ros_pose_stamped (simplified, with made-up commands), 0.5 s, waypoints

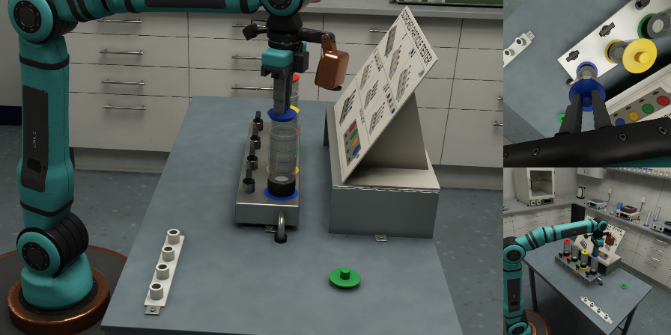R 635 145 253, -1 0 -100, -16 99 0, 16. Base. Camera 1331 -956 753, -51 74 -44, 81 58 2
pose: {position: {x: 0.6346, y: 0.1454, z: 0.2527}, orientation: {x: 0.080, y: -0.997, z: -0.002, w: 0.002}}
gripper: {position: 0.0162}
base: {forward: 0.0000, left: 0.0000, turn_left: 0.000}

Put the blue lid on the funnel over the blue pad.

pose: {position: {x: 0.6412, y: 0.1445, z: 0.2359}, orientation: {x: 0.080, y: -0.997, z: -0.001, w: -0.001}}
gripper: {position: 0.0003}
